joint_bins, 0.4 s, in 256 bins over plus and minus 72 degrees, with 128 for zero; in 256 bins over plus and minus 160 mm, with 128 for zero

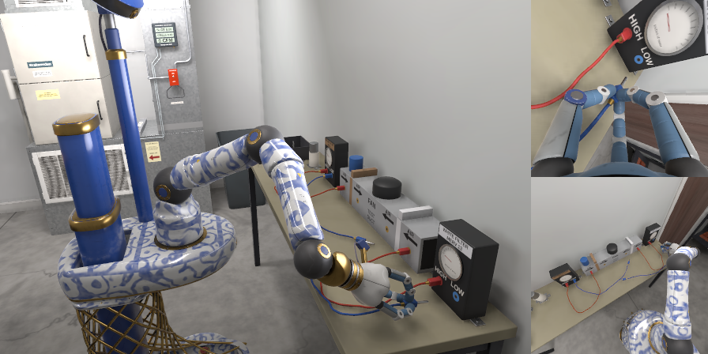R joints 30 60 -47 83 -71 -73 122, 553 -458 60, 83 1 -55, 29 -86 42, 6, tips 0 -15 146, 3 2 141, -12 6 146. Torso joints 462. Base. Camera 165 -1058 610, 15 92 -36, 98 -18 -5

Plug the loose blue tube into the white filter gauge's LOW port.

129 133 134 120 135 132 128 0 128 128 128 129 128 129 128 128 128 128 128 128 128
